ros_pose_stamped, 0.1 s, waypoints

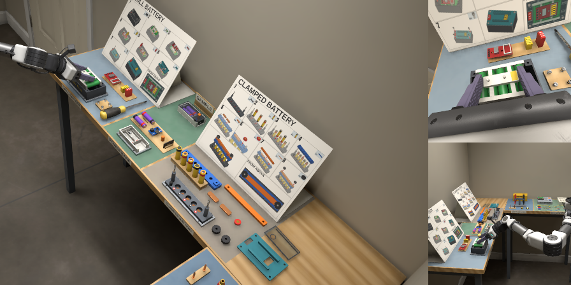R 828 3 73, 82 -6 -57, -7 -100 0, 63. Base. Camera 75 -1185 1111, 59 42 -69, 69 -70 17
pose: {position: {x: 0.8281, y: 0.0032, z: 0.0734}, orientation: {x: 0.886, y: -0.033, z: 0.463, w: 0.016}}
gripper: {position: 0.0634}
base: {forward: 0.0000, left: 0.0000, turn_left: 0.000}

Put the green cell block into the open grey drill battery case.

pose: {position: {x: 0.8278, y: 0.0031, z: 0.0551}, orientation: {x: 0.885, y: -0.032, z: 0.464, w: 0.015}}
gripper: {position: 0.0534}
base: {forward: 0.0004, left: -0.0002, turn_left: 0.000}
